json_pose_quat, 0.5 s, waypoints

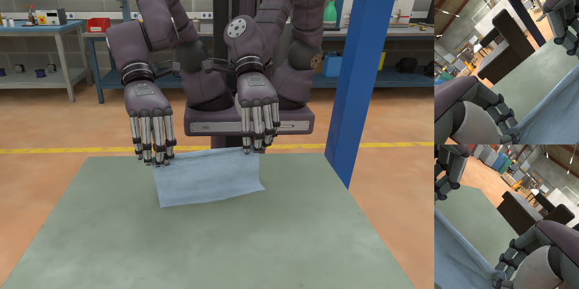R 618 -235 988, 23 5 -97, 88 41 24, 0, tips 16 32 140, 21 47 141, 4 45 141, -13 43 136, -27 45 121. L 577 -60 988, 23 6 -97, -97 -3 -23, 0, tips 17 -33 139, 22 -47 141, 4 -45 140, -13 -42 136, -28 -45 121. Camera 1134 -148 1290, -88 3 -47, 4 100 0
{"right": {"position": [0.618, -0.235, 0.988], "rotation": [0.085, 0.536, 0.836, 0.086], "gripper": 0.000, "thumb": [0.016, 0.032, 0.140], "index": [0.021, 0.047, 0.141], "middle": [0.004, 0.045, 0.141], "ring": [-0.013, 0.043, 0.136], "little": [-0.027, 0.045, 0.121]}, "left": {"position": [0.577, -0.060, 0.988], "rotation": [0.103, -0.713, 0.690, -0.064], "gripper": 0.000, "thumb": [0.017, -0.033, 0.139], "index": [0.022, -0.047, 0.141], "middle": [0.004, -0.045, 0.140], "ring": [-0.013, -0.042, 0.136], "little": [-0.028, -0.045, 0.121]}}

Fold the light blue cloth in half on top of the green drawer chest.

{"right": {"position": [0.550, -0.250, 0.930], "rotation": [0.095, 0.535, 0.833, 0.099], "thumb": [0.017, 0.051, 0.133], "index": [0.019, 0.033, 0.135], "middle": [0.004, 0.038, 0.138], "ring": [-0.013, 0.042, 0.136], "little": [-0.027, 0.046, 0.121]}, "left": {"position": [0.510, -0.075, 0.929], "rotation": [0.117, -0.712, 0.689, -0.071], "thumb": [0.017, -0.050, 0.133], "index": [0.020, -0.036, 0.136], "middle": [0.004, -0.039, 0.137]}}
